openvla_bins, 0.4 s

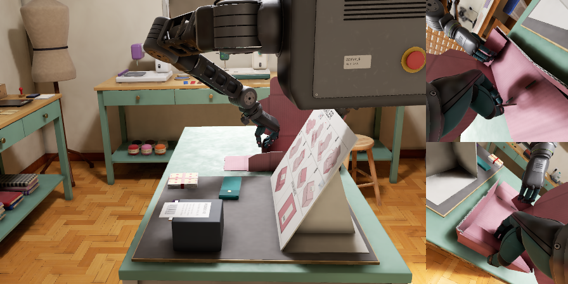R 403 27 1490, 23 92 30, -97 19 17, 43, tips 15 16 125, 21 73 125, 4 75 124, -13 72 122. L 185 8 1526, -8 75 66, -99 -1 -11, 6, tips 15 -31 125, 21 -51 125, 4 -54 125, -13 -60 121. Base. Camera 1362, -3 -95 -31

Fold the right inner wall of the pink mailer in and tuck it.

128 128 128 128 128 128 76 128 128 128 128 128 128 128 128 128 128 128 128 128 128 128 128 128 128 0 130 110 118 127 139 122 129 136 124 128 132 127 128 128 128
